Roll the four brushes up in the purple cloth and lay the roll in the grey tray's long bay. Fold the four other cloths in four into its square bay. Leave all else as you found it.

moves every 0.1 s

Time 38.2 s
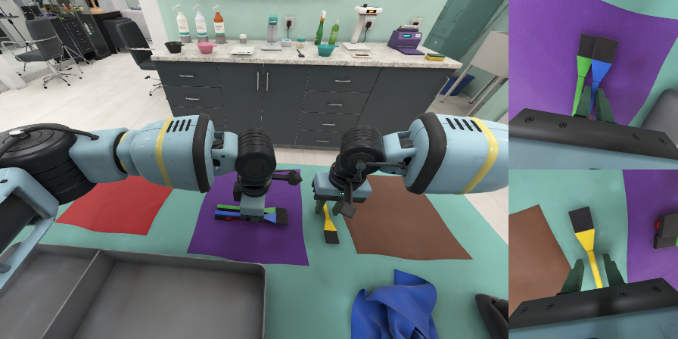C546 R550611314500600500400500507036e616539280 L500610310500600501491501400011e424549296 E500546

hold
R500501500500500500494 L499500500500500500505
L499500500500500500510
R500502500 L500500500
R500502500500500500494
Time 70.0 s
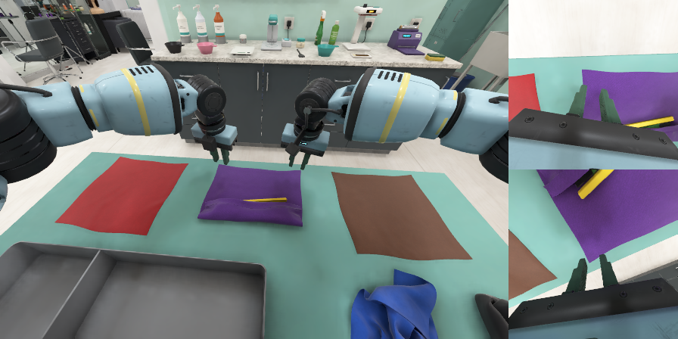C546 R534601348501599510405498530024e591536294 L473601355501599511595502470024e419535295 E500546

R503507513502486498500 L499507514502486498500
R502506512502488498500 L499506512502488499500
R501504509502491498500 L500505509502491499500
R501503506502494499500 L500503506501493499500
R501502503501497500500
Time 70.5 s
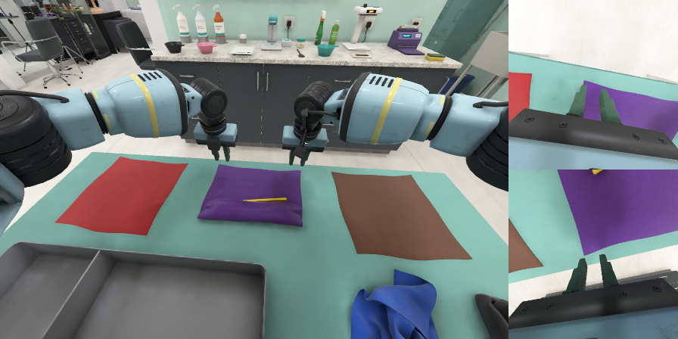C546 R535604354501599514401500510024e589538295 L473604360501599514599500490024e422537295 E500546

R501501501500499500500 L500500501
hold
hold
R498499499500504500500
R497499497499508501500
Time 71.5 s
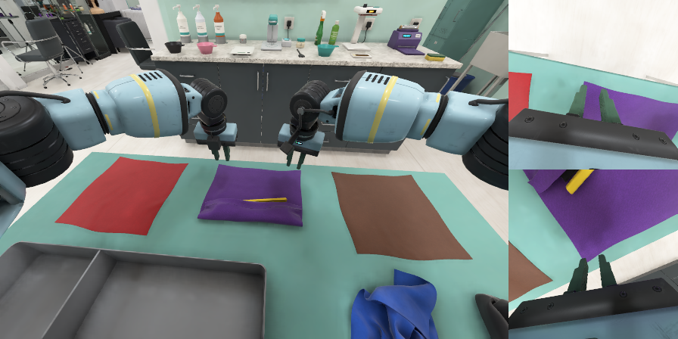C546 R532603350501600508408498540021e588537295 L473604360501599514600500490024e422537295 E500546

R494499492497516502500 L500500500
R494499492497516502500
R494500492498516501500
R494500493498515501500
R495499493498515501500
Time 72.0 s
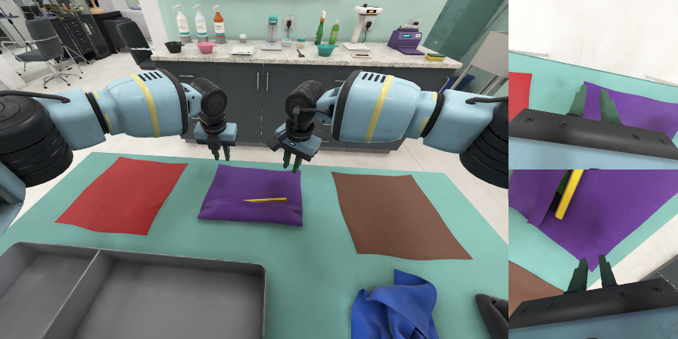C546 R529603346501600504424498565021e586536295 L473604360501599514600500490024e422537295 E500546

R495500492498516501500
R495500492498516501500
R495500493498516501500
R495500493498516501500
R495500492499516500500
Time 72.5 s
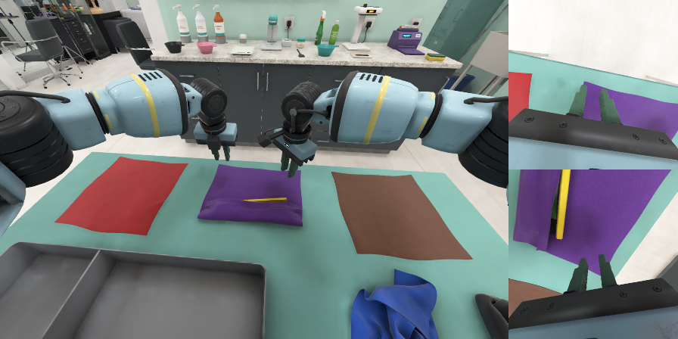C546 R526602342500600500447500585021e586536296 L473604360501599514600500490024e422537295 E500546

R495500492499516500500
R495501492499516500500
R495501492498516500500
R495502491498516500500e498496500
R496502491499516500500
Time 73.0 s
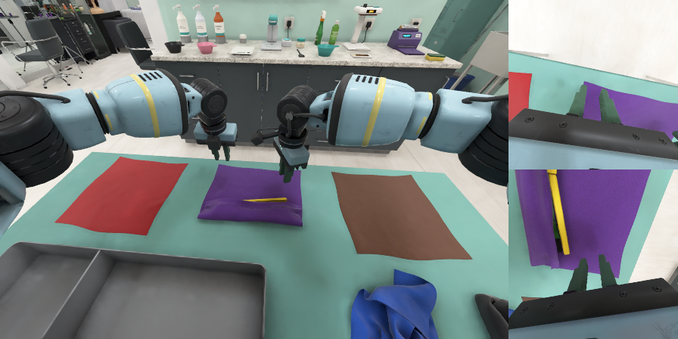C546 R523603337500600498475502597021e585536296 L473604361501599514600500490024e422538295 E500546

R496502492499516500500
R495503492499516500500
R495504492499516500500
R496506492499515500500
R497510493499512500500
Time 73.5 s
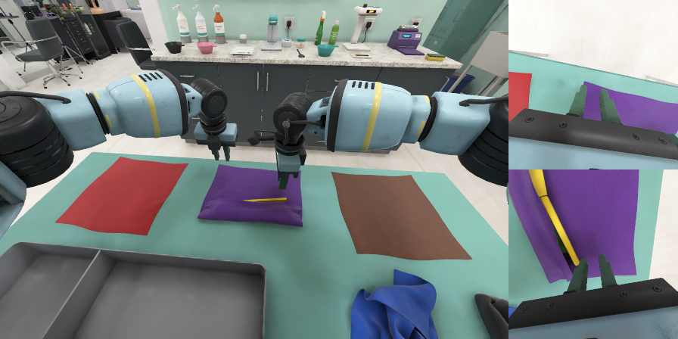C546 R521606333500600496504504600021e585535296 L473604361501599514600500490024e422538296 E500546

R497514495499509500500
R498514498
R499512500
hold
R500502500
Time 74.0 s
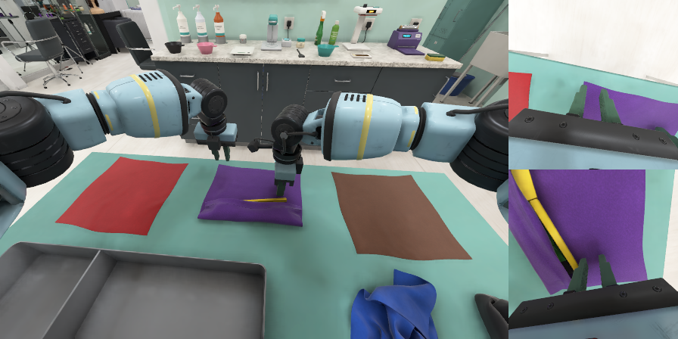C546 R520611332500600496509504599021e584539296 L473604361501599514600500490024e422538296 E500546

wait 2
R500501500
R500502500
R500503500
R500504500
R500504500
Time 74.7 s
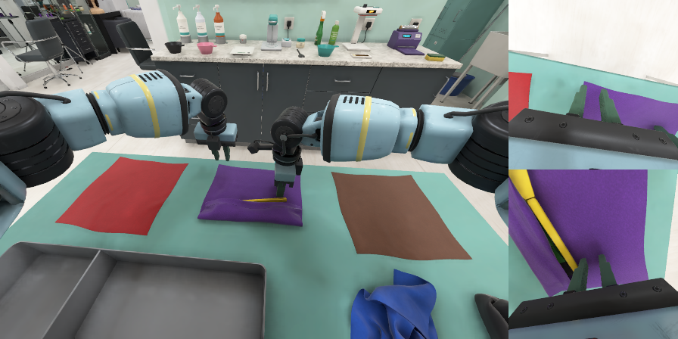C546 R520613332500600496509504599021e584539296 L473604361501599514600500490024e422538296 E500546

R500503500
R500500500500500500497
hold
hold
hold
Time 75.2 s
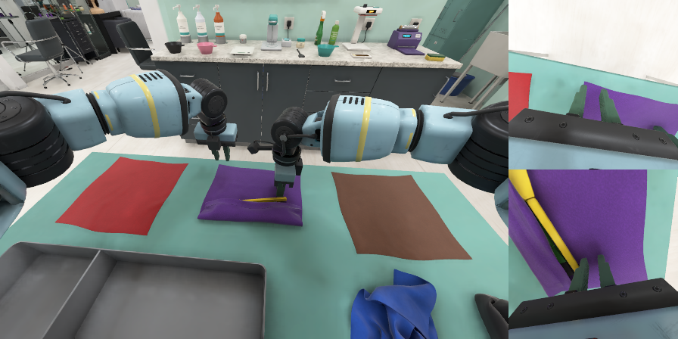C546 R520613332500600496509504599018e584539296 L473604361501599514600500490024e422538296 E500546

hold
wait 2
R500501500500500500507
R500501499
R500501497500500500511
R500501497
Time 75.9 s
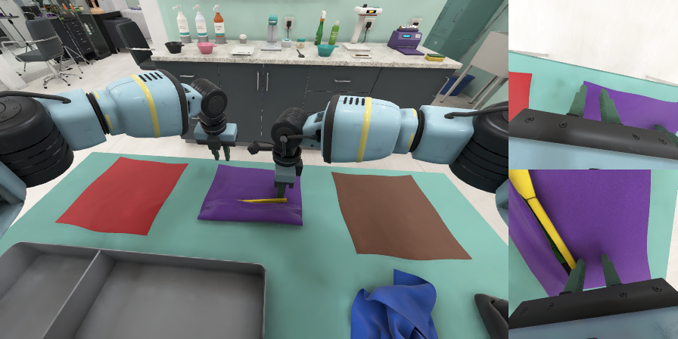C546 R520613332500600496509504599030e584539296 L473604361501599514600500490024e422538296 E500546

R500501497500500500505
R500501497
R500501497500500500505
R500500497
R500500497499500500505
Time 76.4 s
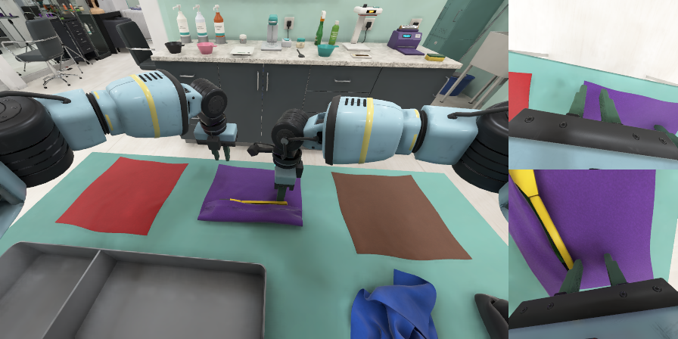C546 R520613330500600496509504600045e585539296 L473604361501599514600500490024e422538296 E500546

R499500497
R499501497500500500505
R499501497
R500500497
hold
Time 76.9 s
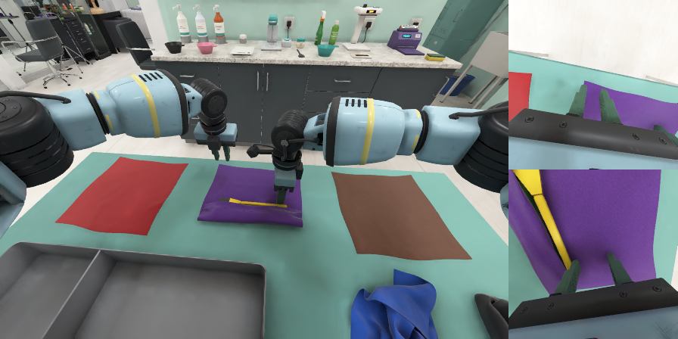C546 R520613329500600496509504600050e585539296 L473604361501599514600500490024e422538296 E500546

hold
hold
hold
hold
hold
hold
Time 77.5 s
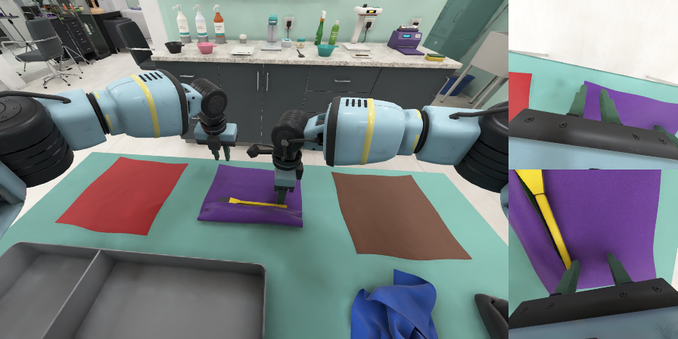C546 R520613329500600496509504600050e586539296 L473604361501599514600500490024e422538296 E500546

L500500499499504500500
L501499497499508501500
L501499495498511502500
L502498494497514502500
L502499493497516501500
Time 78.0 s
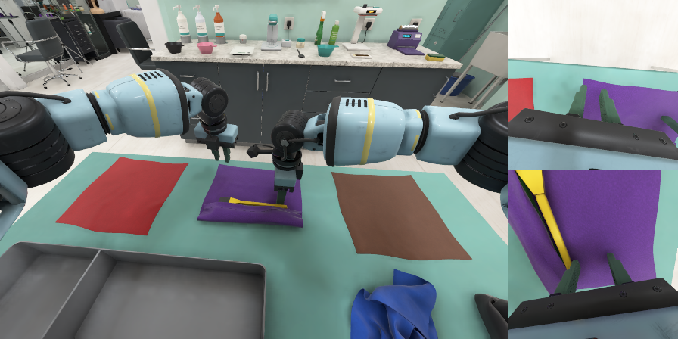C546 R520613329500600496509504600050e586539296 L473604359501599510597502475024e422538296 E500546

L502499493497516501497
L501499493498516502500
L502499492498516502500
L502499492498516502500e501496500
L502500492497516501500
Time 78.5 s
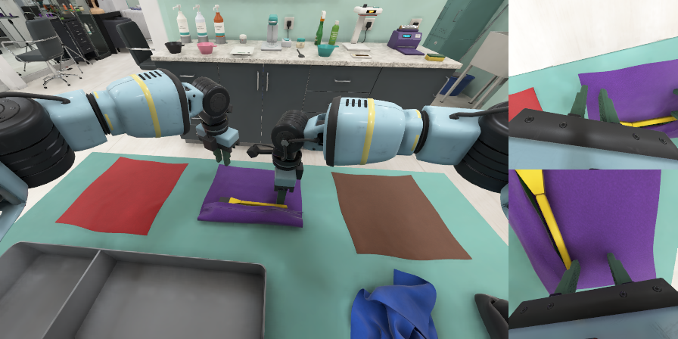C546 R520613329500600496509504600050e586539296 L474603355500600506585503447021e422538296 E500546

L503499492498516501500
L502500491498515501500
L502500491498515501500
L502500491498516501500
L503500491499516500500
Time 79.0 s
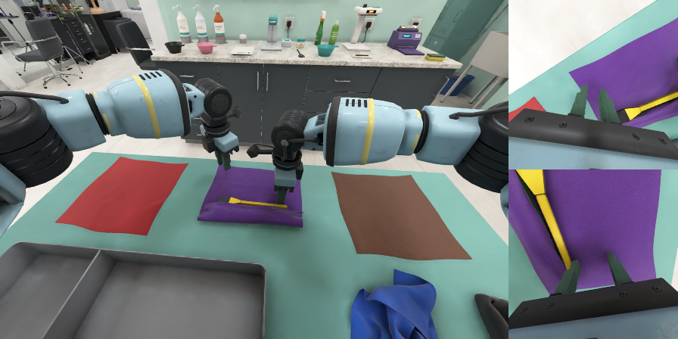C546 R520613329500600496509504599050e586539296 L475603350500600502565501424021e421538295 E500546

L503500491499516500500
L503500490498516500500
L503500490498516500500e498497499
L503501490499516500500
L503501489499516500500
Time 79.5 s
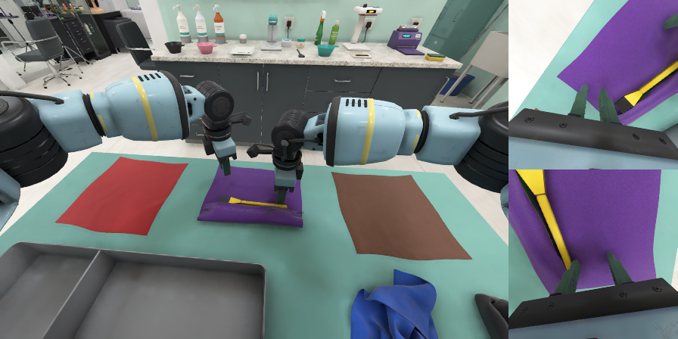C546 R520613329500600496509504600050e586539296 L477603345500600499540499408021e419537295 E500546

L503502488499516500500
L503502488499516500500
L504502488499516500500
L504503488499516500500
L504504488499516499500
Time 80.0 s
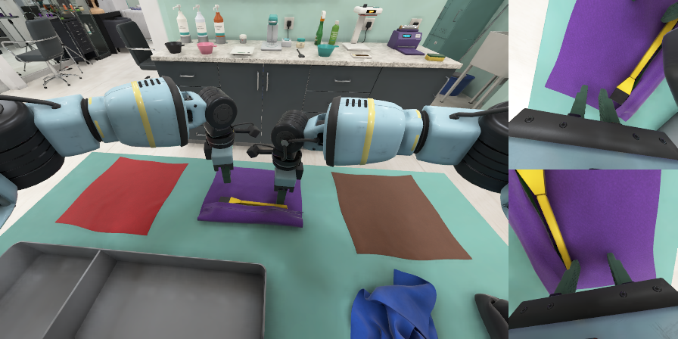C546 R520613329500600496509504599050e586539296 L479604338500600497510497401021e418538295 E500546

L504506488499515499500e499499500
L503510490499512500500e500501500
L502513493499509500500
R500501500 L501514496
L500512499
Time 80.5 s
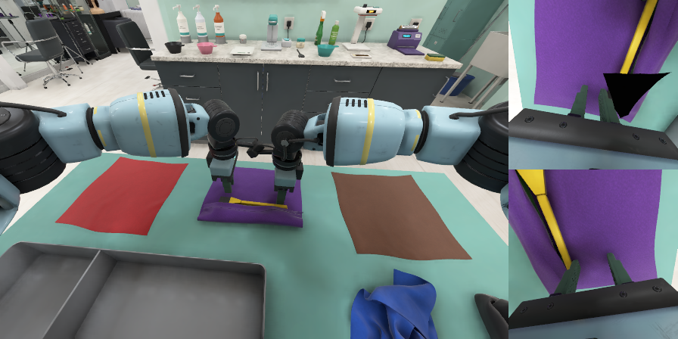C546 R520613329500600496509504599050e586539296 L481610334500600496491496401021e417540295 E500546

L500507500
hold
hold
L500500500
hold
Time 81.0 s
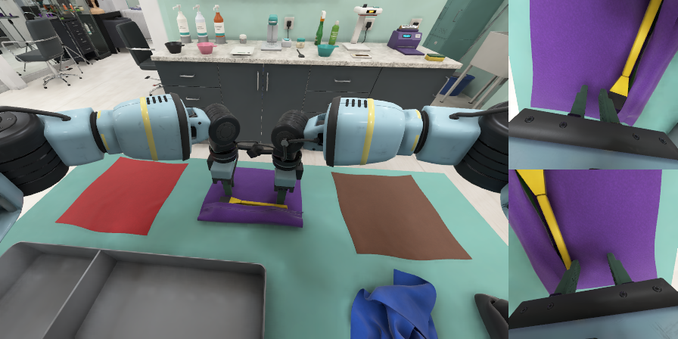C546 R520613329500600496509504600050e586539296 L481612334500600496491496401021e417542295 E500546

L500502500
L500503500
L500503500
L500503501
L500504501
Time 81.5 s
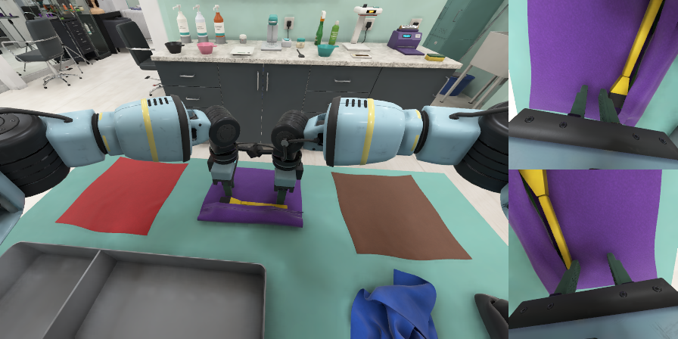C546 R520613329500600496509504600050e586539296 L481613334500600496491496401021e418542295 E500546

R500500500 L500500500
hold
hold
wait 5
R500501500 L500501500500500500504
L500501499
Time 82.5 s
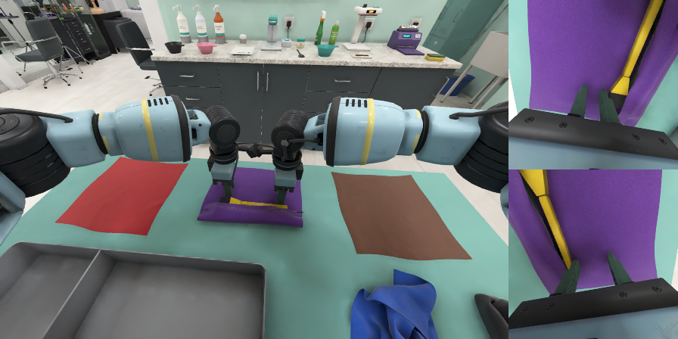C546 R520613329500600496509504600050e586539296 L481613334500600496491496400025e417542295 E500546

L499501498500500500505
L499501497
L499501497500500500505
L500501497
R500501500500500500504 L500501497500500500505
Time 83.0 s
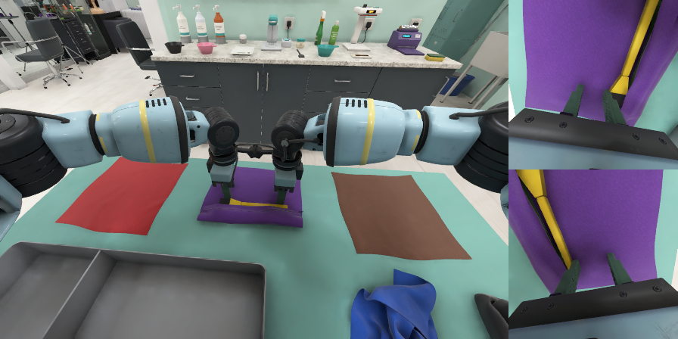C546 R520613329500600496509504600050e586539296 L481613333500600496491496400035e416542295 E500546

R500501499 L500501497
R500500498500500500505 L499501497499500500504
R500500498 L499501497
R500501498500500500505 L500501497499500500505
R500500498 L500501497
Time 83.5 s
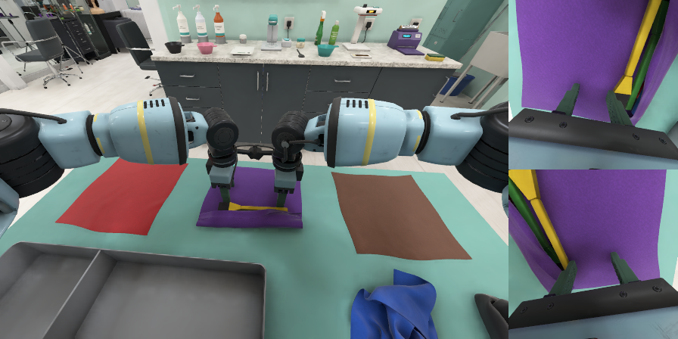C546 R520613328500600497509503600063e586539296 L480613331500600496491496400049e416542294 E500546

R500500498 L500501497500500500504
L500501497
L499501497
hold
hold
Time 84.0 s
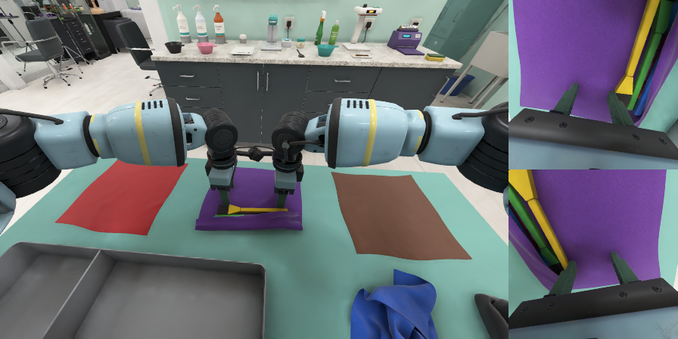C546 R520613327500600497509503600063e586539296 L480613330500600496491496400054e415542294 E500546

hold
R500493501501500500494 L500495500501500500495
R502485503502500500500 L501488500502500500500
R506480508504497499494 L505485498502500500494
R510481513505493499500 L508488496502500500494
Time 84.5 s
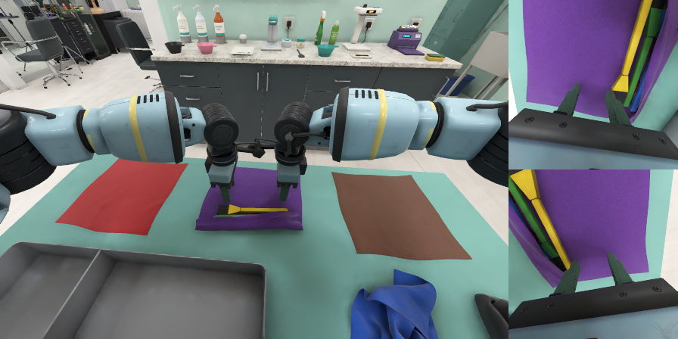C546 R522606330501600501506499600051e587536295 L482608329500600499491499400042e414540294 E500546

R511487515505488498494 L509493496
R511493514504485498500 L508496496500500500494
R509496512502484498494 L507498495
R508497510501484498500 L506498495500499500494
R506498509501483498494 L505499495
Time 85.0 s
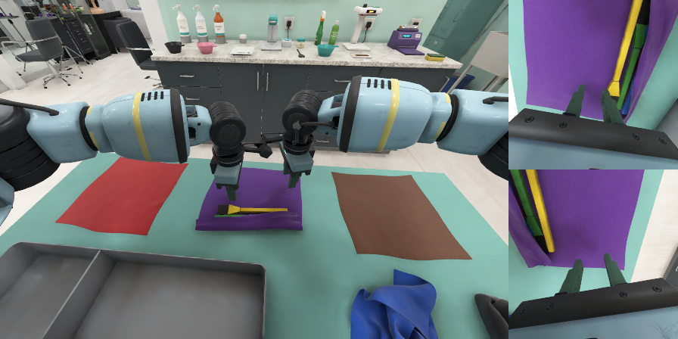C546 R527603336502600506478495597033e590534294 L485606327500600500492500400031e416539294 E500546

R506498509502483498500 L505500496500499500494
R506499508501484498495 L505500496
R506499508501484499500 L506500496
R506499508501484499500 L505500496e505496501
R506499508501484498500 L505500496500499500497
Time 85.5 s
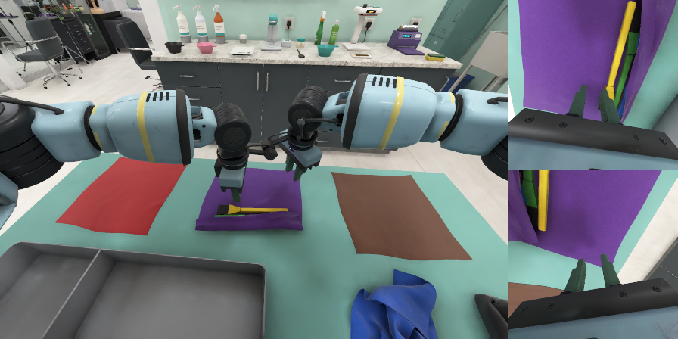C546 R530602341503600509449494586028e591534294 L488606325500600500493500400021e418538295 E500546

R506499507501484498500 L505499495
R505499507501483498497 L505500495500499500500
R505499507501483498500e500498500 L505500496
R505500507500484498500e499497500 L505500496500499500500
R505500507500484498500 L505500496
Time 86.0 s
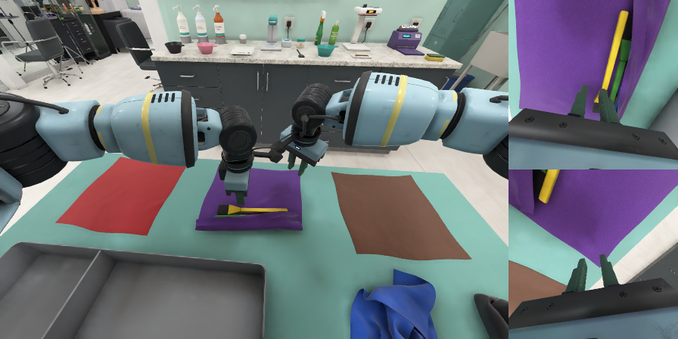C546 R533602345503599511425495566025e591534294 L491606323500600500494500400022e420538295 E500546

R505500507501484498500 L504500496499499500500
R505500506501484498500 L505500496
R505499506500484498500 L505500496500499500500
R505500507500484498500 L505500496
R505500507501483498500 L504500496500499500500
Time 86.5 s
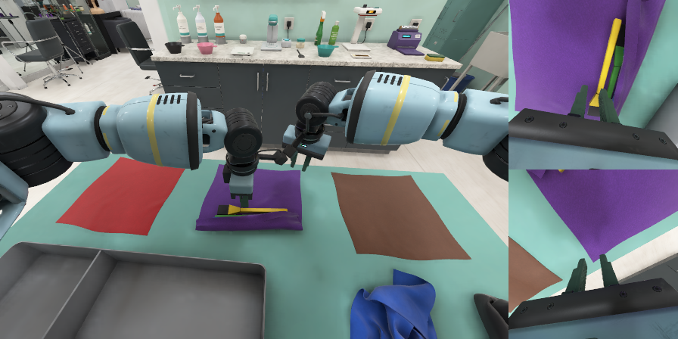C546 R535602348503599512408497540025e592535294 L494606320500600499496499400022e422538296 E500546

R504500506501483498500 L504500496500499500500
R504499506500484498500 L504500496500499500500
R504500506500486498500 L504500496500499500500
R504500505501488499500 L504500497500499500500
R503500504501490499500 L503500498
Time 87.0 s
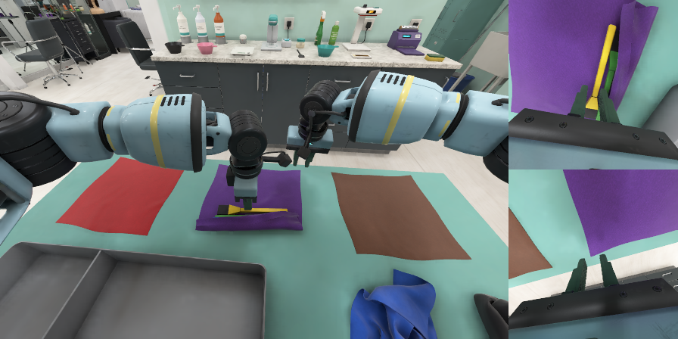C546 R538602351502599514401500514025e593536293 L496606319500600499498499400022e423538296 E500546

R502500503500493499500 L502500498
hold
R500500500500499500500
hold
hold
hold
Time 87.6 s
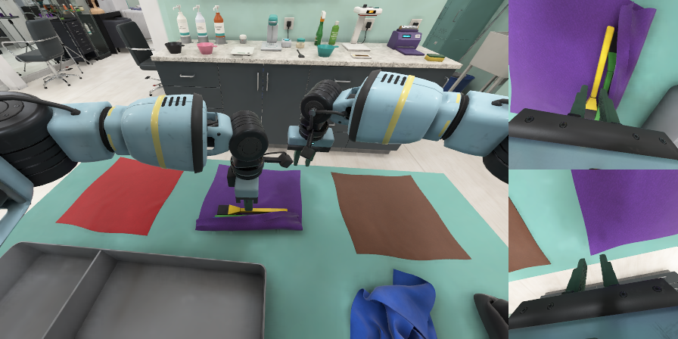C546 R538602352502599514400500509025e593536293 L496606318500600499498499400022e424538296 E500546

L500502500
L500504500
L500505500
L500505500
L500505500
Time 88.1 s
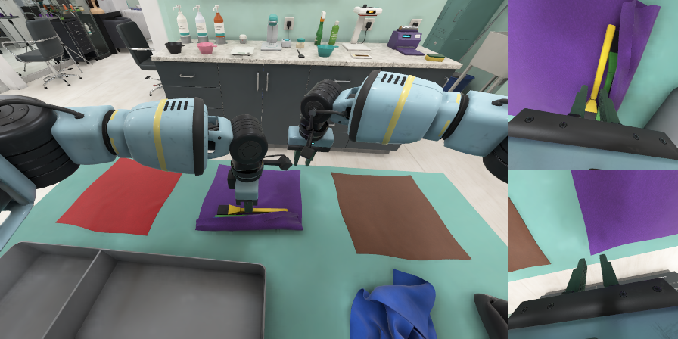C546 R538602352502599514400500509025e593536293 L496609318500600499498499400022e424539296 E500546

L500504500
L500504500
L500505500
L500505500
L500505500
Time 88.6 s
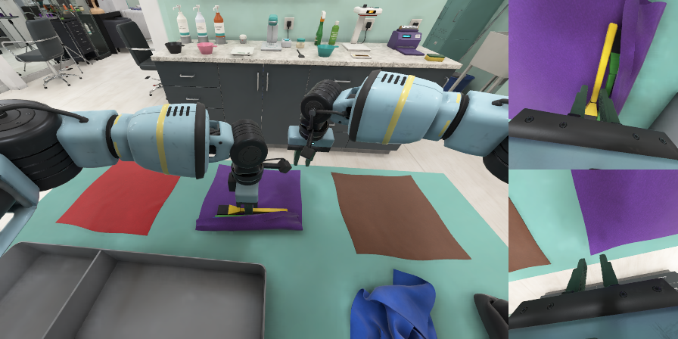C546 R538602352502599514400500509025e593536293 L496611318500600499498499400021e424540296 E500546

L500505499
L500506499
L500500500
hold
hold
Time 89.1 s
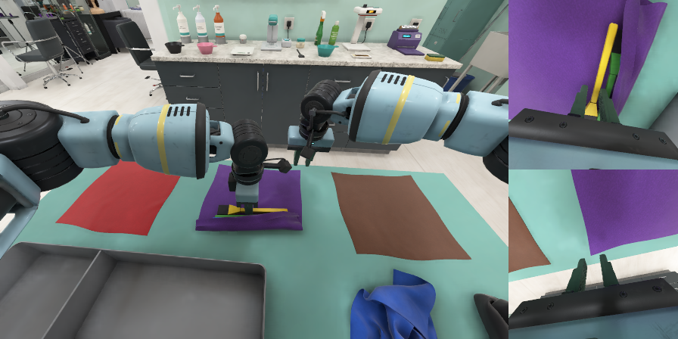C546 R538602352502599514400500509025e593536293 L496611318500600499498499400022e424540296 E500546

hold
hold
hold
hold
hold
L500501501
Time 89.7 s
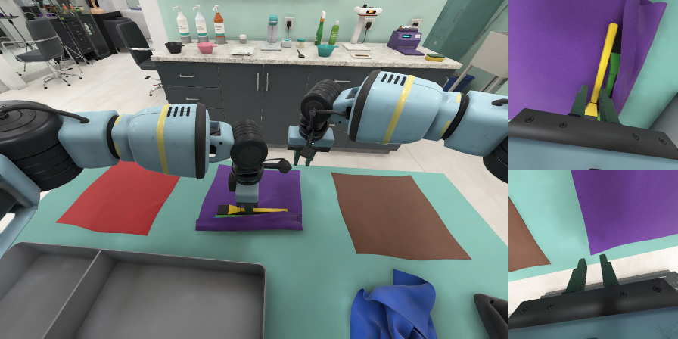C546 R538602352502599514400500509025e593536293 L496611318500600499498499400021e424540296 E500546

L500501502
L500501502
L500503502
hold
L500504501
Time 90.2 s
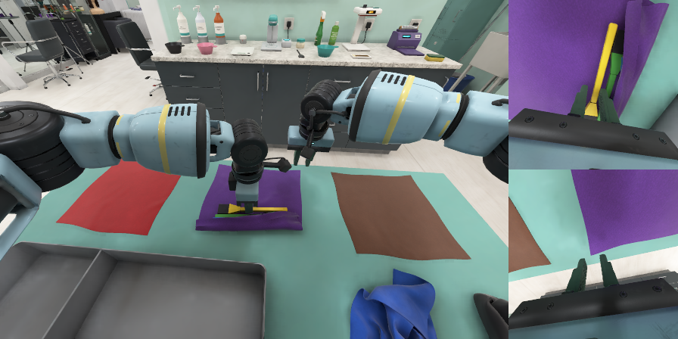C546 R538602352502599514400500509025e593536293 L496611319500600499498499400022e424541296 E500546

L500505501
L500500500
L500500500
hold
hold
hold
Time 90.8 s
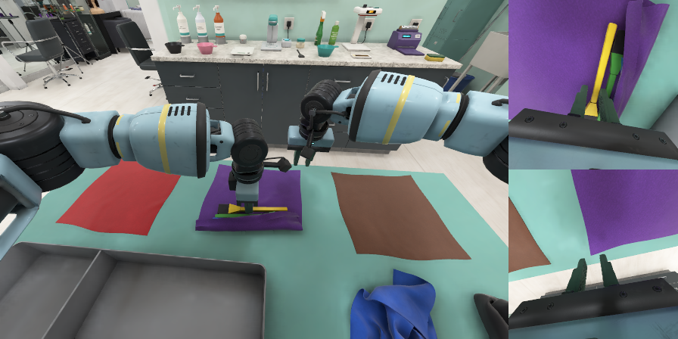C546 R538602352502599514400500509025e593536293 L496611319500600499498499400022e424541296 E500546

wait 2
L500501500
L500501501
L500501502
L501501504
L501501506500501500500
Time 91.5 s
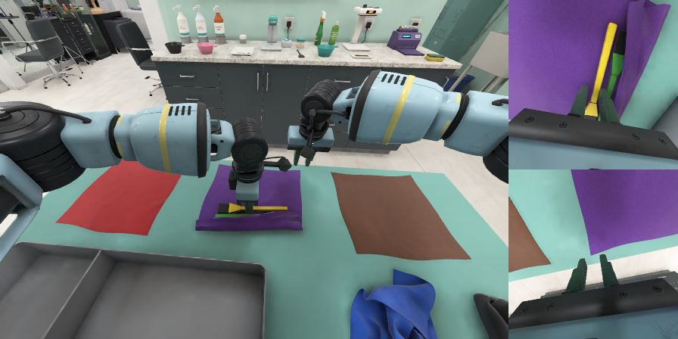C546 R538602352502599514400500509025e593536293 L496611320500600499498499400022e425541296 E500546

L501502508
L501501509500501500500
L501501510500501500500
L501501510501502500500
L501501510
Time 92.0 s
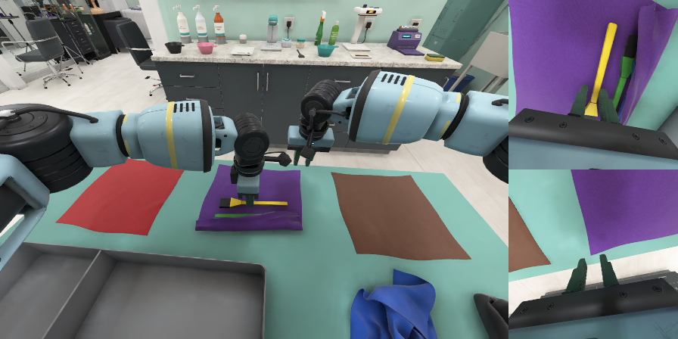C546 R538602352502599514400500509025e593536293 L497611324500600499496499400022e426542297 E500546

L501501511500501500500
L501501511500502500500
L501501511
L502501511500501500500
L502501510500502500500
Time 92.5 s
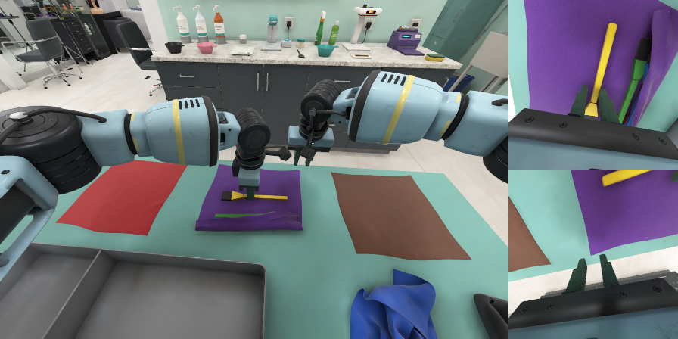C546 R538602352502599514400500509025e593536293 L497611330500600499493499400022e429543297 E500546

L501501510
L500501509501501500500
L501501508
L501501507500501500500
L501501505
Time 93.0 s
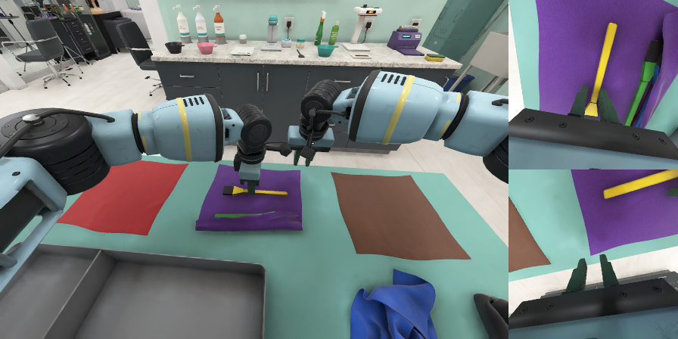C546 R538602352502599514400500509025e593536293 L498611334499600499491499400022e432544297 E500546

L501501503
hold
hold
L500495500501500500497
L500489498
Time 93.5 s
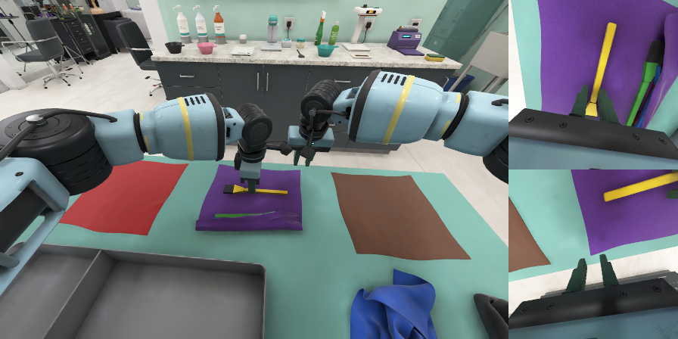C546 R538602352502599514400500509025e593536293 L498610335499600499490499400019e432543297 E500546

L499489489501499499495
L499494478501498499500
L499497472501498500495
L499498472500497500500
L499499472500497500500e492494499
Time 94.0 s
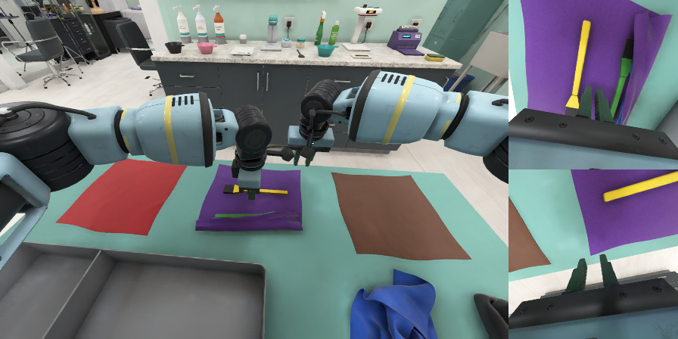C546 R538602352502599514400500509025e593536293 L498607324500600501494501400007e426541297 E500546

L500501473500497500497e494495499
L500503477499497500500e495498499
L499505483499497500500
L499509491
L500509497
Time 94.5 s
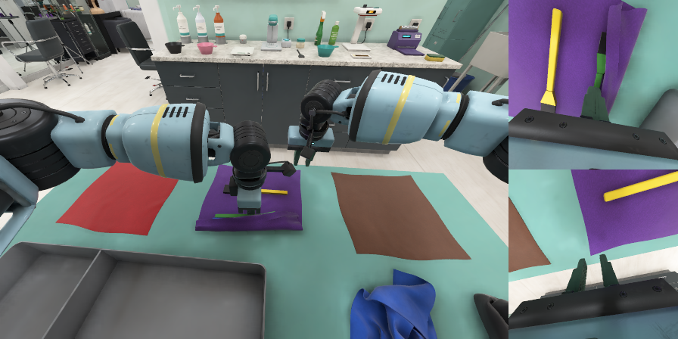C546 R538602352502599514400500509025e593536293 L498609314500600501499501400000e423540296 E500546

L501506499
hold
hold
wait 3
L500501500
L500502500
